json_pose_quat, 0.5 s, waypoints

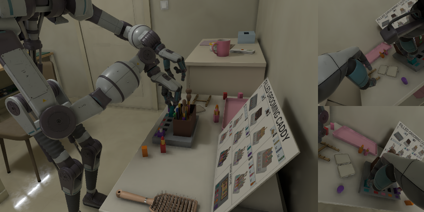R 606 87 80, 0 1 -100, 98 -22 0, 0, tips 23 47 152, 26 64 153, 9 56 78. L 592 269 153, 22 -4 -97, -96 17 -23, 18, tips 21 -31 153, 23 -84 154, 9 -54 93. Base. Camera 864 -794 528, -31 84 -44, 95 31 -7
{"right": {"position": [0.606, 0.087, 0.080], "rotation": [0.005, -0.781, -0.625, -0.002], "gripper": 0.000, "thumb": [0.023, 0.047, 0.152], "index": [0.026, 0.064, 0.153], "middle": [0.009, 0.056, 0.078]}, "left": {"position": [0.592, 0.269, 0.153], "rotation": [0.072, -0.637, 0.762, -0.088], "gripper": 0.018, "thumb": [0.021, -0.031, 0.153], "index": [0.023, -0.084, 0.154], "middle": [0.009, -0.054, 0.093]}, "base": [0.000, 0.000, 0.000]}

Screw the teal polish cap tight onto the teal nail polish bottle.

{"right": {"position": [0.606, 0.087, 0.081], "rotation": [0.005, -0.781, -0.624, -0.002], "thumb": [0.021, 0.047, 0.153], "index": [0.025, 0.066, 0.154], "middle": [0.009, 0.055, 0.085]}, "left": {"position": [0.592, 0.268, 0.153], "thumb": [0.021, -0.030, 0.153], "index": [0.022, -0.084, 0.154], "middle": [0.009, -0.054, 0.092]}}
